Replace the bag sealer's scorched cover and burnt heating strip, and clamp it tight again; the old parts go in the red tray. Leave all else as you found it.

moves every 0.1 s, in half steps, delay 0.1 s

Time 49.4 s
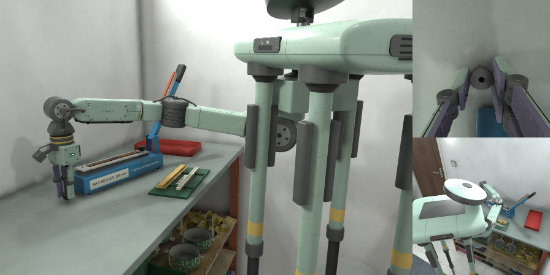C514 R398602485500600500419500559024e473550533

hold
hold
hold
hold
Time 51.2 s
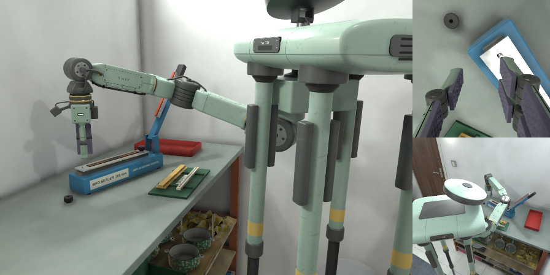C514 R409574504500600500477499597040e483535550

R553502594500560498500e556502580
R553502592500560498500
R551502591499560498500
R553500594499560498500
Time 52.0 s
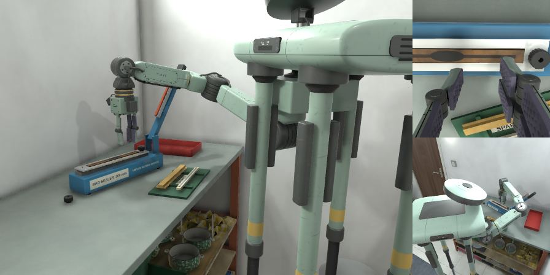C514 R431574543500600500563500578040e511533581

R536500563500542498500
R523500541500528498500
R512502519500514498500
R504500507
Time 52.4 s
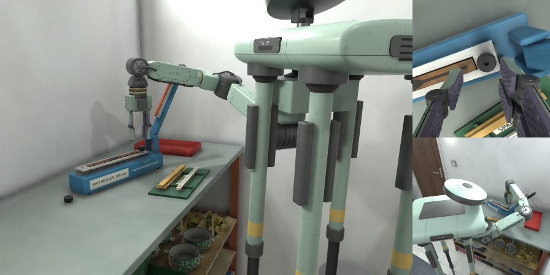C514 R439574557499600500584501554040e523532588

R500500500
hold
R500504500
R500520500
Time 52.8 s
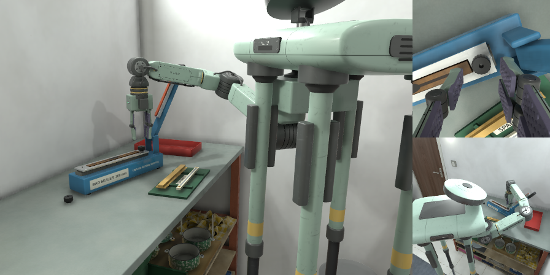C514 R440574558500600500585500552040e523532588

R500540500
R498546500e500526508
R500540502e500526508
R500524500
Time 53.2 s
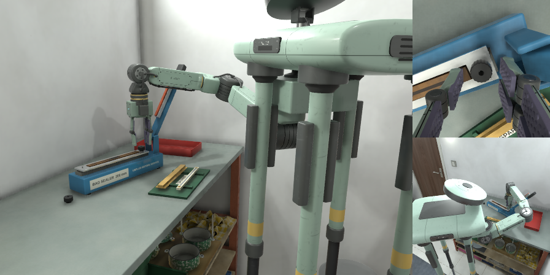C514 R440581558500600500585500552040e523536589

R500508500
hold
R500500500500500500477
hold
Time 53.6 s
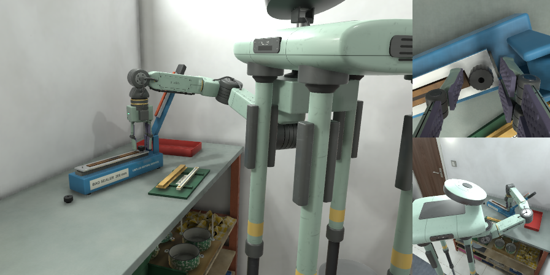C514 R440585558500600500585500552040e523538590

hold
hold
hold
hold
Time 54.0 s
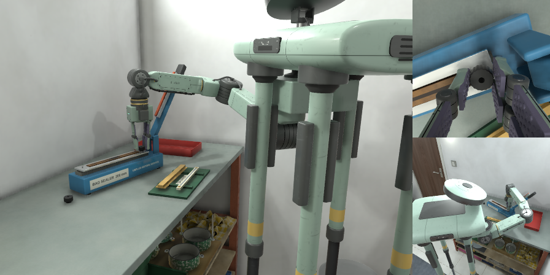C514 R440585558500600500585500552025e523538590

hold
hold
R500500500500500500490
hold
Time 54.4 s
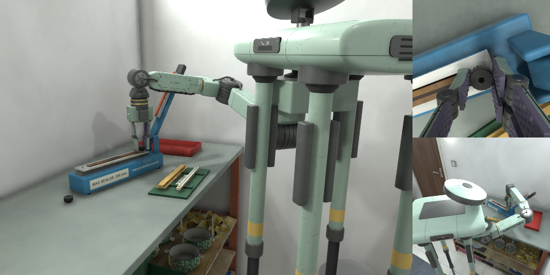C514 R440585558500600500585500552024e523538590

hold
hold
hold
R500500500500484500500
R500498500500464500500
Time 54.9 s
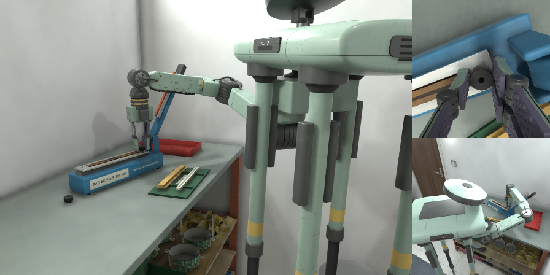C514 R440585558500600500585500552024e523538590

R500498500500432500500
R500498500500404500500
R500498500500390500500e500502500
R502498500500390500500e502490499
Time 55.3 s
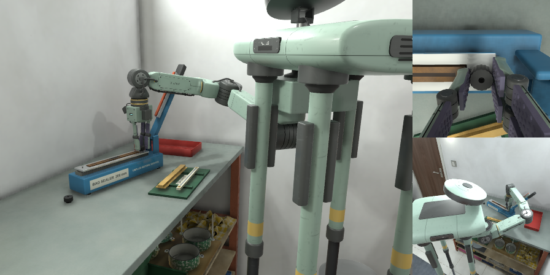C514 R440585558500600500551500586024e523540590

R502498500500390500500
R502498500500388500500
R502498500500386500500e504496501
R502498500500388500500
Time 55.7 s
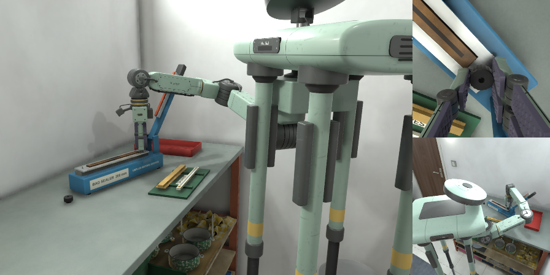C514 R440585558500600500471500596024e523540590

R501498502500388500500
R501498502500390500500
R501498502500390500500e506488500
R501498502500388500500
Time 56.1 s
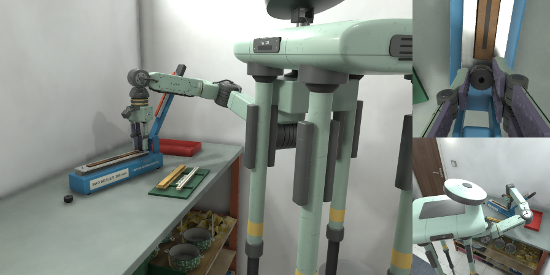C514 R440584558500600500409500542024e522542590

R501498502502388500500
R500498502502390500500e500502500
R500498502500390500500e505482497
R500498502500388500500
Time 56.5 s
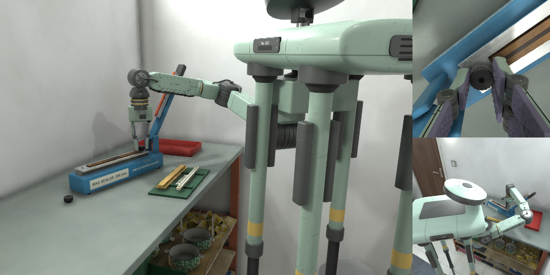C514 R440584558500600500408500461024e523541590

R500498502500390500500
R500498502500400500512
R500498502500450500500
R500498502500510500500
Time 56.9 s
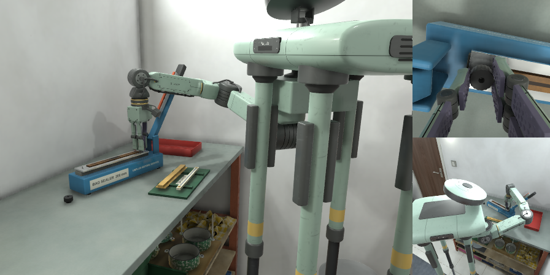C514 R440584558500600500464500407025e522541590

R500500500500566500500
R502502499500602500500
R500500498500614500500
R500500500500616500500
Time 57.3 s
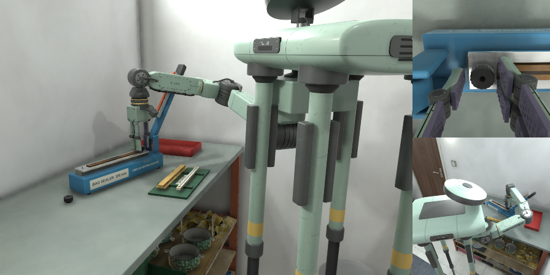C514 R440584558500600500431500427036e523539590

R500500500500618500500
R500500500500620502500
R500500500500618502500
R500500500500618500500
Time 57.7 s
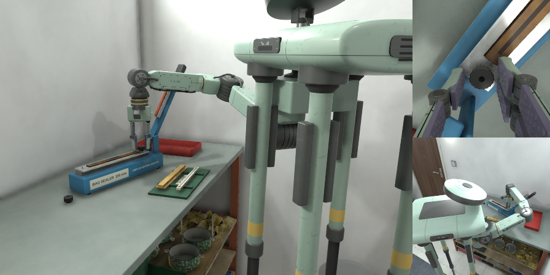C514 R440584558500600500400500507036e524534589

R500500500498618500500
R500498500500618500500e503488497
R500500500500620500500e502494499
R499500498500618502500e500498500
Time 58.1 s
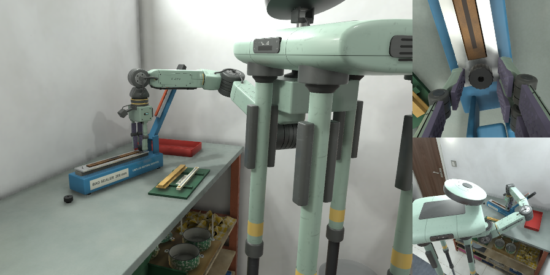C514 R440584558500600500443500582036e525529588

R500500500500618502500e500506502
R500500500500616500500
R500500500500616500500e498502500
R500498500500608500481e497508503
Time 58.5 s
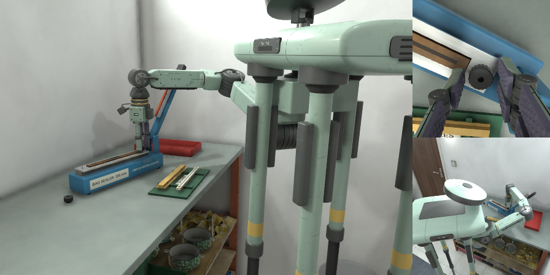C514 R440584558500600500527500596036e525529587

R500500502500552500500
R500500500500490500500
R500500498500434500500
R502500500500398500500
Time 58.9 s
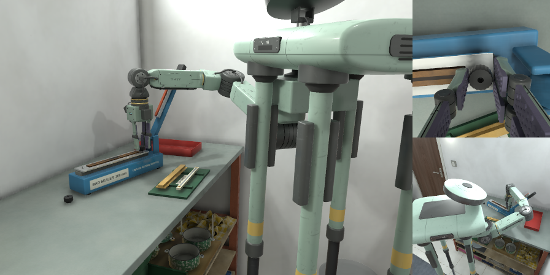C514 R440584558500600500563500578025e525530588

R502500500500384500500
R502500500500380500500
R502500500500380498490
R502500500500382498500
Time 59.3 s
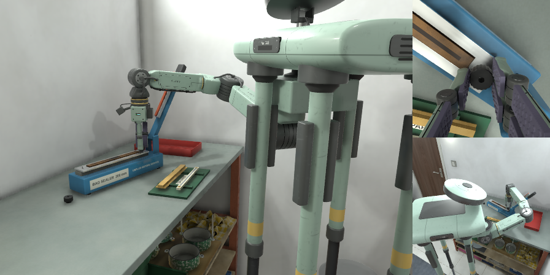C514 R440584558499600500486500599024e524535589

R502500500500384500500
R501500502500382500500
R501500502502382500500e500494498
R501500502502380500500
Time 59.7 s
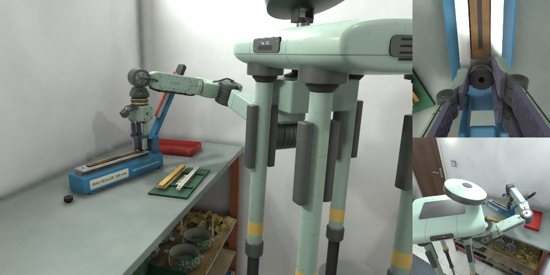C514 R440584558500600500415500552024e523540590

R501500502502382500500
R501500502502382500500e500498500
R501500502502384500500e502488499
R500500502502382500500
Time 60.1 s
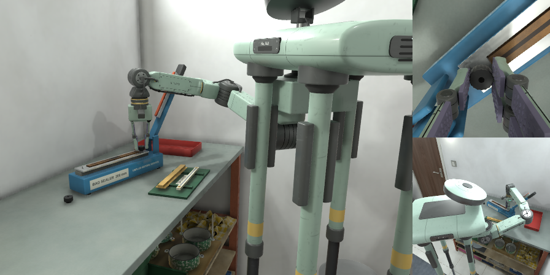C514 R440584558500600500406500466024e523540590

R500498502500382500500
R500496502500388500500e501484496
R500494502502432500500
R500494502502478500500
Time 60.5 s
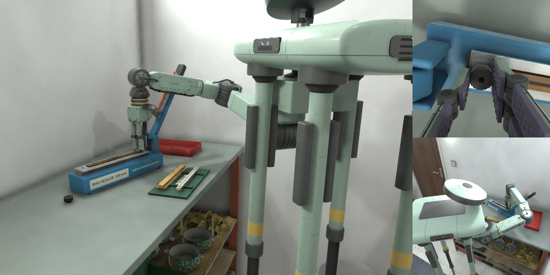C514 R440584558500600500466500406024e523539590

hold
hold
R500498502502516500512
R500500502502538500500
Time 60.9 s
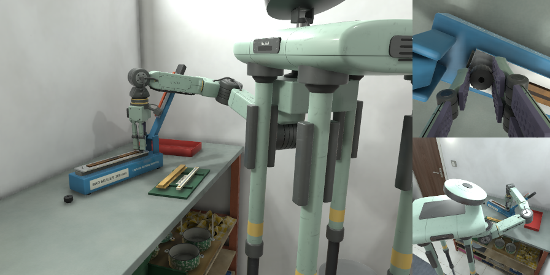C514 R440584558500600500476500403024e523538590

R500502502500572500500
R500502500500602500500
R500500500500614500500
R500500498500616500500
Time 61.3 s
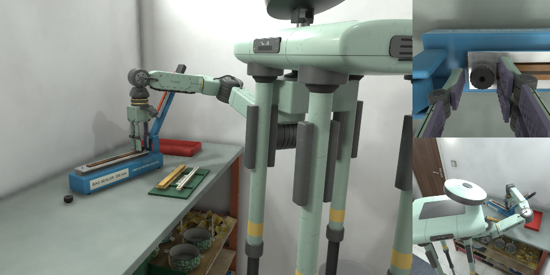C514 R440584558500600500432500427036e524536589

R500500500500618500500
R502500500500616500500
R500498500500618502500e505488497
R500500498500616502500e502498500
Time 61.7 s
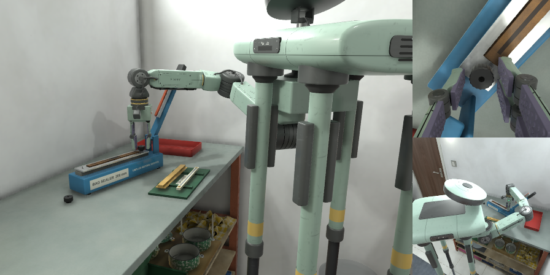C514 R440584558500600500400500508036e525530588

R500500500500616500500
R500500500500616500500e498502500
R498500500500618500500
R498502500500616502500e499508504
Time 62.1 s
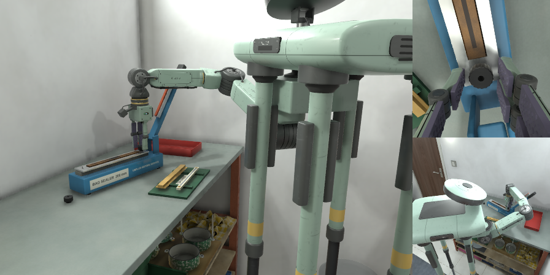C514 R440584558500600501443500582036e525529587

R500498500500618502500e500504502
R500500500500620500500e502498500
R500500500500616500500e498506501
R500500500500606500481
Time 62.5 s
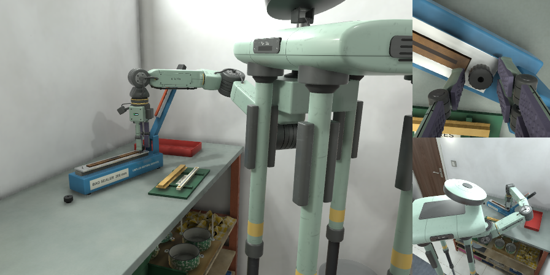C514 R440584558500600500528500596036e525529587

R500500500500554500500
R500498500500490500500
R500500500500434500500
R500500500500398500500
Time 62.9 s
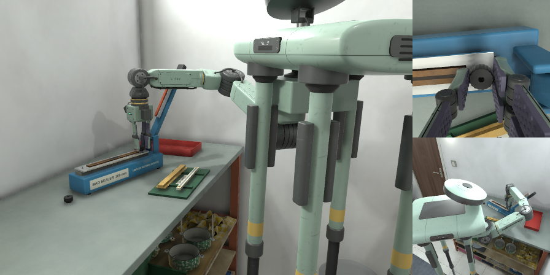C514 R440584558500600500563500578025e525529587

R500500500500384500500
R502500500500384500500
R502500500500382500490
R502500500500380500500
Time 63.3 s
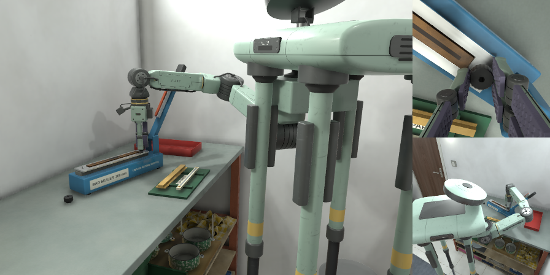C514 R440584558500600500487500599024e524535589

R500500500500382500500
R500500500500382498500
R500500500500382500500e498502500
R501500502500382500500
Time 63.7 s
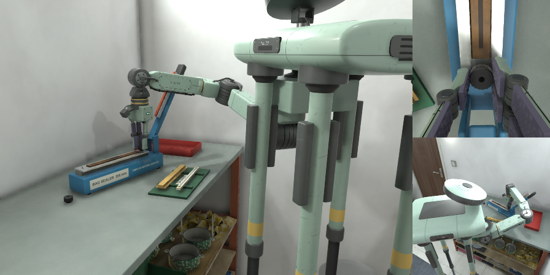C514 R440584558500600500414500551024e523540590

R501500502500380500500
R500500502502384500500e500500500
R500500502502384500500e501482496
R500500502500382500500
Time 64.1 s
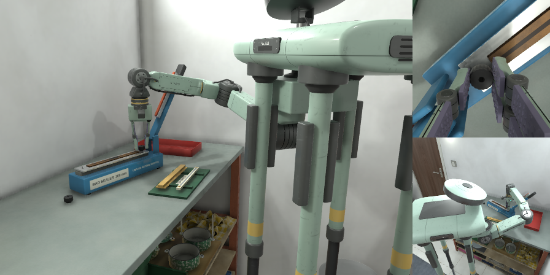C514 R440584558500600500406500466024e523540590

R500500502500380500500
R500500502502392500512
R500500502502448500500
R502500500500512500500
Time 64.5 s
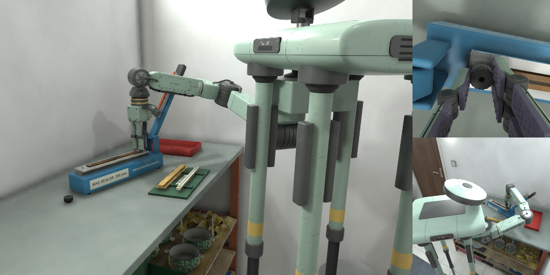C514 R440584558500600500465500406025e522541590

R500500498500566500500
R500500498500600500500
R500500500500616500500
R500500500498616500500
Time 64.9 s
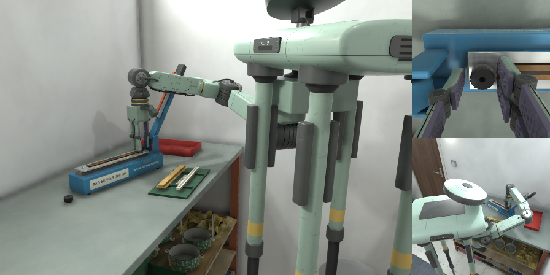C514 R440584558500600501432500427036e523539590

R500500500498616501500
R500500500500618502500
R500500500500616500500
R500500500500616500500
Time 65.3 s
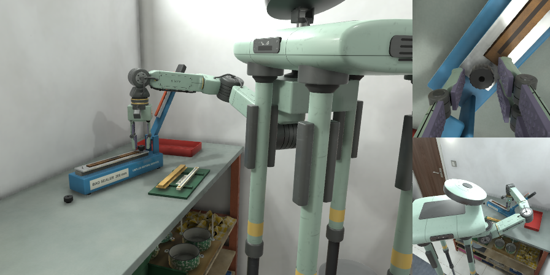C514 R440584558500600500400500508036e524534589

R500500500500620500500
R500498498500620500500e503484495
R500500498500618500500e500500500
R498500500500618502500
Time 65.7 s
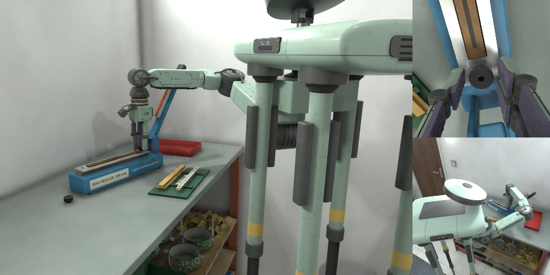C514 R440584558500600500442500582036e525529587

R498500500500618502500e501504502
R500498500500618500500
R500500500500618500500e500506502
R500500502500608500481
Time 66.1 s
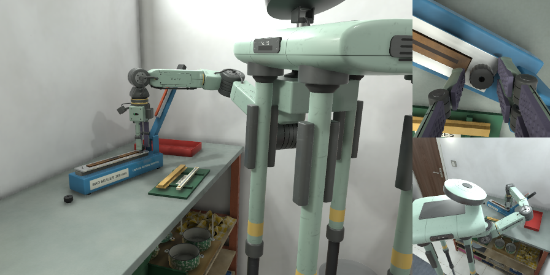C514 R440584558500600500527500596036e525529587

R500502500500552500500e500506502
R500500500500490500500
R500500500500434500500
R500500500500398500500
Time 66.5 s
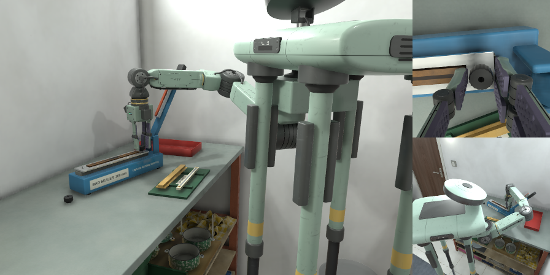C514 R440584558500600500563500578026e525530588

R500500500500386500500
R500500500500382500500
R500500500500384500500
R500500500500382500490
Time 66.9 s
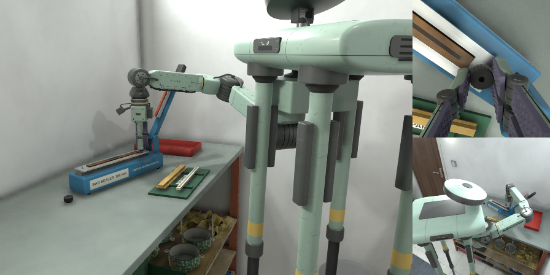C514 R440584558500600500486500599024e524536589

R502500500500380500500
R500500500500382500500
R500500500500382500500e500492498
R500500500500382500500
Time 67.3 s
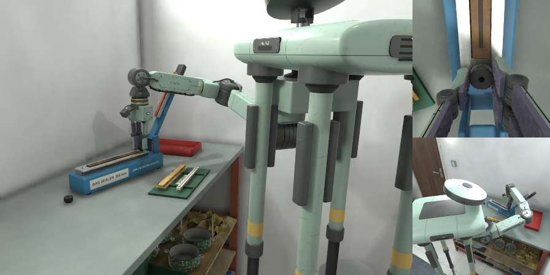C514 R440584558500600500414500551024e523540590

R500500502502384500500
R500500502502380500500e502498500
R500500502500382500500e502490499
R500500502500382500500
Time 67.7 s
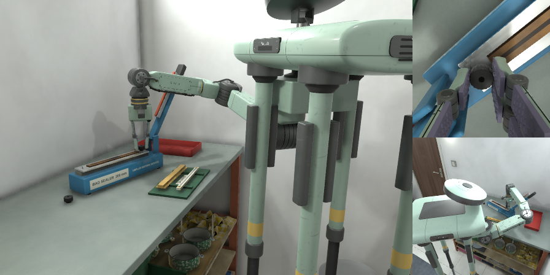C514 R440584558500600500406500466024e523540590

R500498502502380500500e498502500
R500494500502390500500e501484496
R500494500500430500500
hold
